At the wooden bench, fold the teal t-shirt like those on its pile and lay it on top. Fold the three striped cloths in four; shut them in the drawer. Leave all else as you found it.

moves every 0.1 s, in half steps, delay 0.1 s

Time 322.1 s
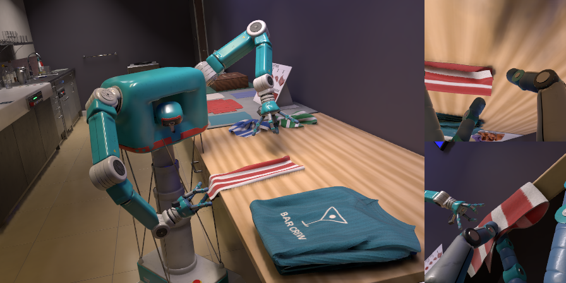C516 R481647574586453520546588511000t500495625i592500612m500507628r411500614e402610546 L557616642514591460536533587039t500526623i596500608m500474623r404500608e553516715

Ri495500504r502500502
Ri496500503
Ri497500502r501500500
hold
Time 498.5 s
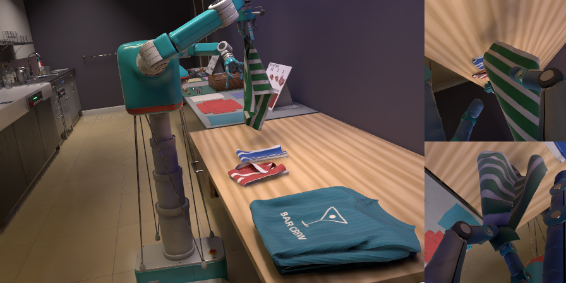C516 R540518711506598516401509486000t500496619i583500619m500504620r421500621e512491638 L526574769521569431581527552046t500530623i596500609m500470623r404500608e451532840

L477536522480504478500
L475538509481502476500
L474538498482498475500
L471538487484496474500e448566495
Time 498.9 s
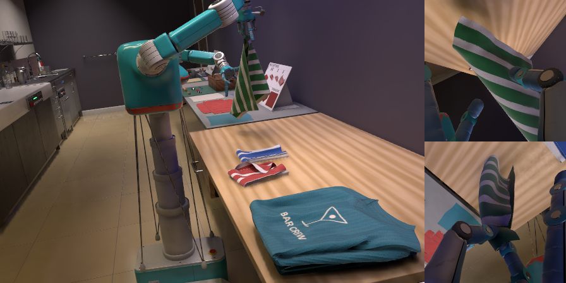C516 R540518711506598516401509486000t500496619i583500619m500504620r421500621e512491638 L522581773528556422585522547046t500530623i596500609m500470623r404500608e440538842

L468538479487496473500e445578489
L469536472488494476500e444582482
L473530470489494478500e448582475
L475526466492496480500e453578469
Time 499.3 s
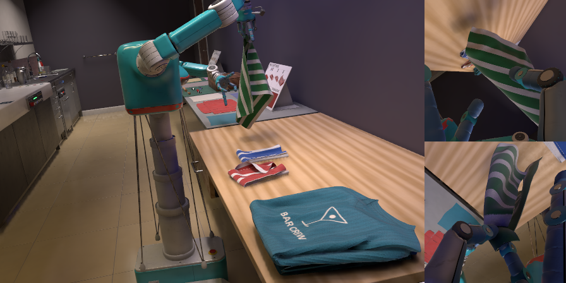C516 R540518711506598516401509486000t500496619i583500619m500504620r421500621e512491638 L516590769542539418587509548046t500530623i596500609m500470623r404500608e428553840

L478520468493496483500e459570467
L484514475495498488500e470554471
L489508483497498494500e482536479
L496502491
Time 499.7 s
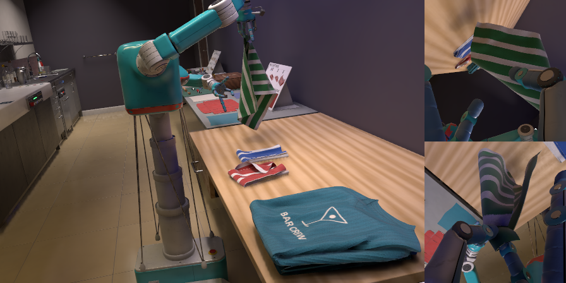C516 R540518711506598516401509486000t500496619i583500619m500504620r421500621e512491638 L511595762548529417586501550046t500530623i596500609m500470623r404500608e419568833

L499500497498500499500
L498498499
hold
hold
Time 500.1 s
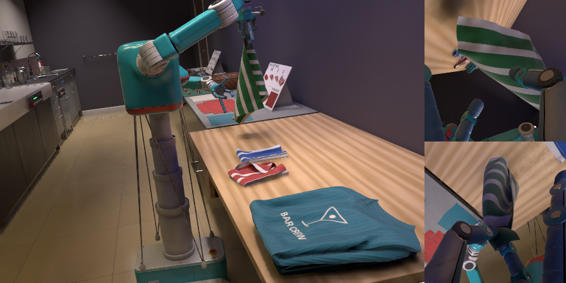C516 R540518711506598516401509486000t500496619i583500619m500504620r421500621e512491638 L511596761549527417586500551046t500530623i596500609m500470623r404500608e418571831

hold
hold
hold
hold
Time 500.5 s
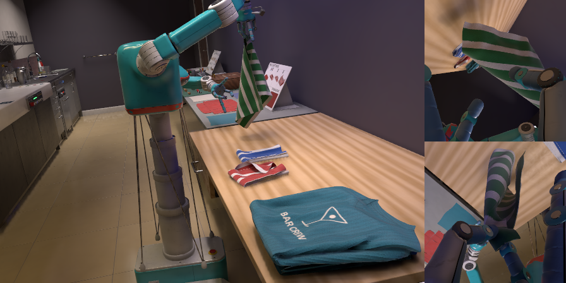C516 R540518711506598516401509486000t500496619i583500619m500504620r421500621e512491638 L511596761549527417586500551046t500530623i596500609m500470623r404500608e418570831

hold
hold
hold
hold
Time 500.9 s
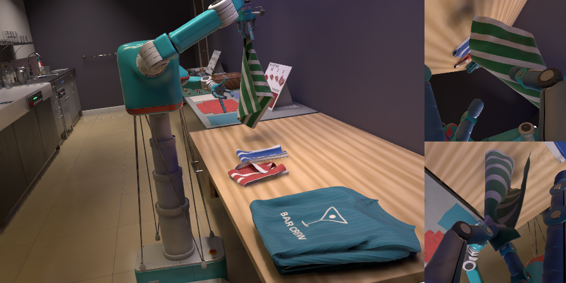C516 R540518711506598516401509486000t500496619i583500619m500504620r421500621e512491638 L511596761549527417586500551046t500530623i596500609m500470623r404500608e418570831

hold
hold
hold
hold
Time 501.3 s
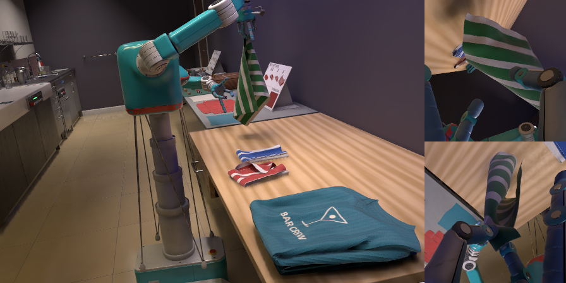C516 R540518711506598516401509486000t500496619i583500619m500504620r421500621e512491638 L511596761549527417586500551046t500530623i596500609m500470623r404500608e418570831

hold
hold
hold
hold
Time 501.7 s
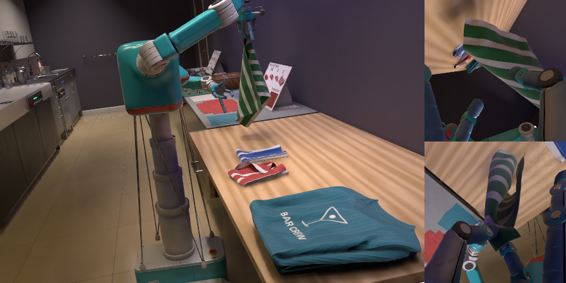C516 R540518711506598516401509486000t500496619i583500619m500504620r421500621e512491638 L511596761549527417586500551046t500530623i596500609m500470623r404500608e418570831

hold
hold
hold
hold
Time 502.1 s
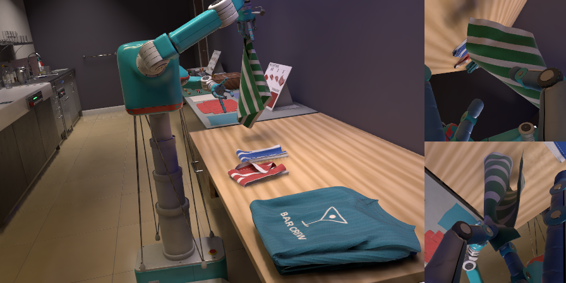C516 R540518711506598516401509486000t500496619i583500619m500504620r421500621e512491638 L511596761549527417586500551046t500530623i596500609m500470623r404500608e418570831

hold
hold
hold
hold
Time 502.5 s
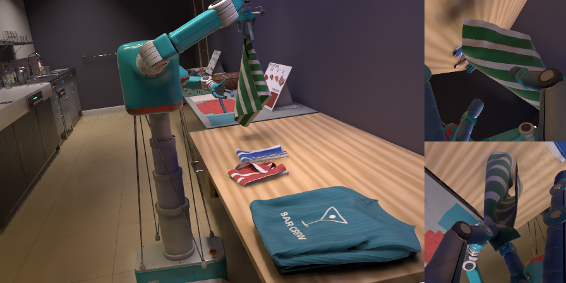C516 R540518711506598516401509486000t500496619i583500619m500504620r421500621e512491638 L511596761549527417586500551046t500530623i596500609m500470623r404500608e418570831

hold
hold
hold
hold
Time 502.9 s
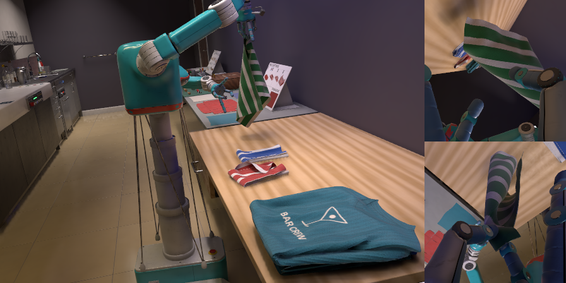C516 R540518711506598516401509486000t500496619i583500619m500504620r421500621e512491638 L511596761549527417586500551046t500530623i596500609m500470623r404500608e418570831

hold
hold
hold
hold
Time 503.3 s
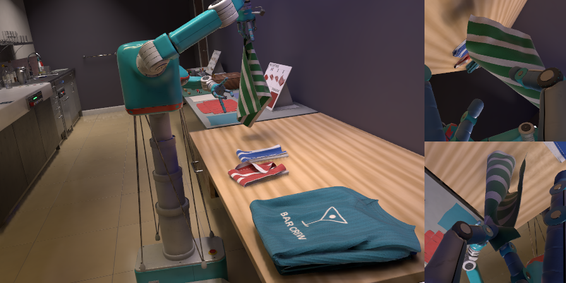C516 R540518711506598516401509486000t500496619i583500619m500504620r421500621e512491638 L511596761549527417586500551046t500530623i596500609m500470623r404500608e418570831

hold
hold
hold
hold
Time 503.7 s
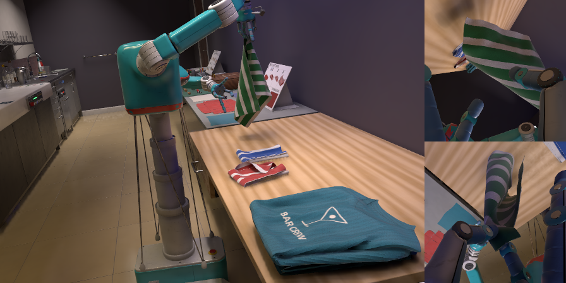C516 R540518711506598516401509486000t500496619i583500619m500504620r421500621e512491638 L511596761549527417586500551046t500530623i596500609m500470623r404500608e418570831

hold
hold
hold
hold
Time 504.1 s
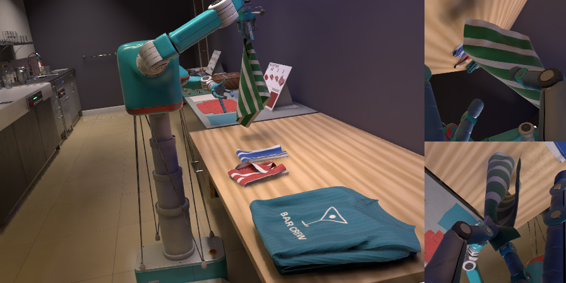C516 R540518711506598516401509486000t500496619i583500619m500504620r421500621e512491638 L511596761549527417586500551046t500530623i596500609m500470623r404500608e418570831

hold
hold
hold
hold
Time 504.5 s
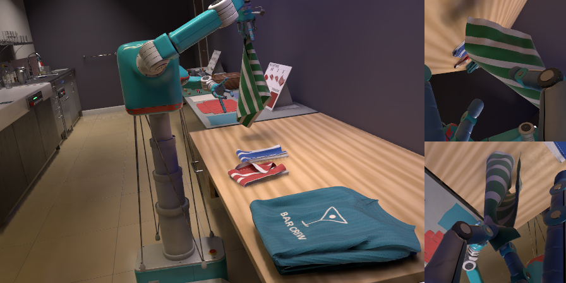C516 R540518711506598516401509486000t500496619i583500619m500504620r421500621e512491638 L511596761549527417586500551046t500530623i596500609m500470623r404500608e418570831

hold
hold
hold
hold
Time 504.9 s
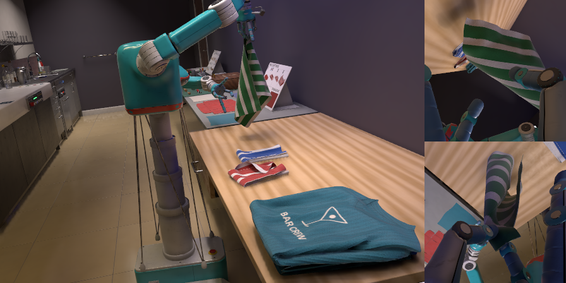C516 R540518711506598516401509486000t500496619i583500619m500504620r421500621e512491638 L511596761549527417586500551046t500530623i596500609m500470623r404500608e418570831

hold
hold
hold
hold
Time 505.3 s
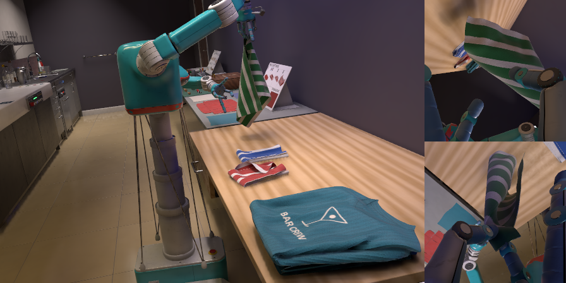C516 R540518711506598516401509486000t500496619i583500619m500504620r421500621e512491638 L511596761549527417586500551046t500530623i596500609m500470623r404500608e418570831

hold
hold
hold
hold
hold
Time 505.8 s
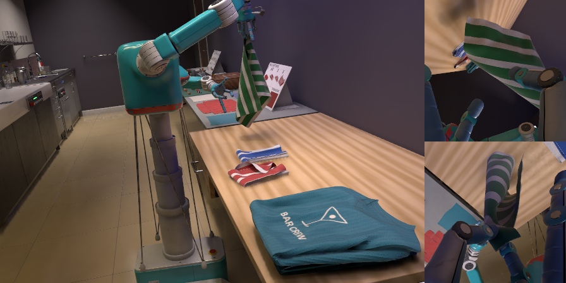C516 R540518711506598516401509486000t500496619i583500619m500504620r421500621e512491638 L511596761549527417586500551046t500530623i596500609m500470623r404500608e418570831

hold
hold
hold
hold
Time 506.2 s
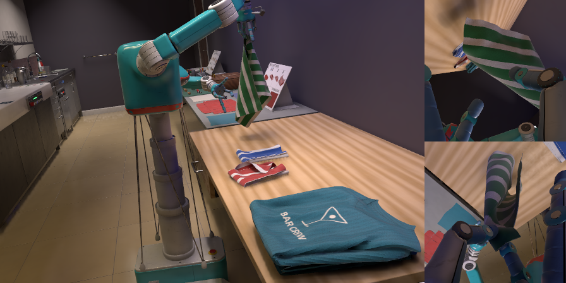C516 R540518711506598516401509486000t500496619i583500619m500504620r421500621e512491638 L511596761549527417586500551046t500530623i596500609m500470623r404500608e418570831

hold
hold
hold
hold
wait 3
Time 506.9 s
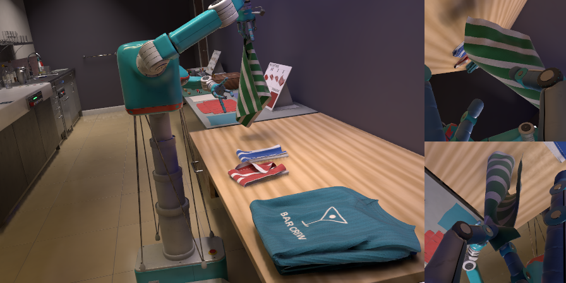C516 R540518711506598516401509486000t500496619i583500619m500504620r421500621e512491638 L511596761549527417586500551046t500530623i596500609m500470623r404500608e418570831

hold
hold
hold
hold
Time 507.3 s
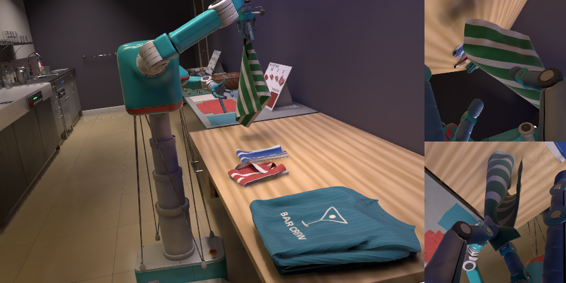C516 R540518711506598516401509486000t500496619i583500619m500504620r421500621e512491638 L511596761549527417586500551046t500530623i596500609m500470623r404500608e418570831

hold
hold
hold
hold
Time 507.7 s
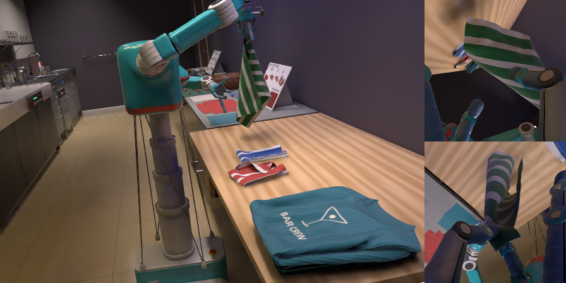C516 R540518711506598516401509486000t500496619i583500619m500504620r421500621e512491638 L511596761549527417586500551046t500530623i596500609m500470623r404500608e418570831

hold
hold
hold
hold
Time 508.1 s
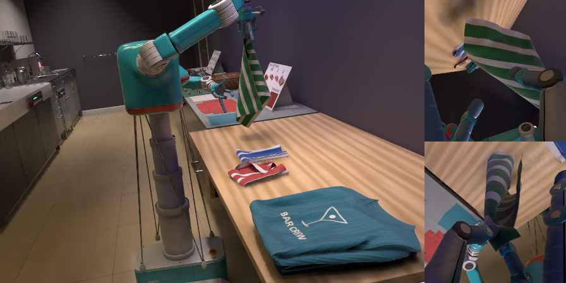C516 R540518711506598516401509486000t500496619i583500619m500504620r421500621e512491638 L511596761549527417586500551046t500530623i596500609m500470623r404500608e418570831

hold
hold
hold
hold
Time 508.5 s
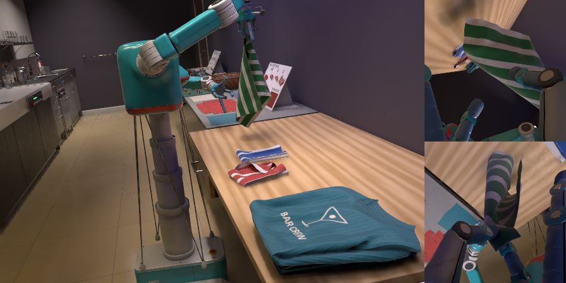C516 R540518711506598516401509486000t500496619i583500619m500504620r421500621e512491638 L511596761549527417586500551046t500530623i596500609m500470623r404500608e418570831

hold
hold
hold
hold
hold
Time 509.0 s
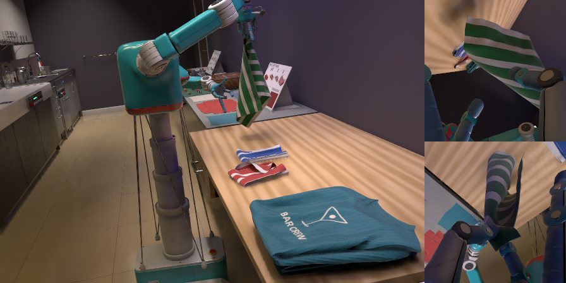C516 R540518711506598516401509486000t500496619i583500619m500504620r421500621e512491638 L511596761549527417586500551046t500530623i596500609m500470623r404500608e418570831

R497496501500506500500
R497496501501514503500
R497496501501522503500
R500496500502528505500
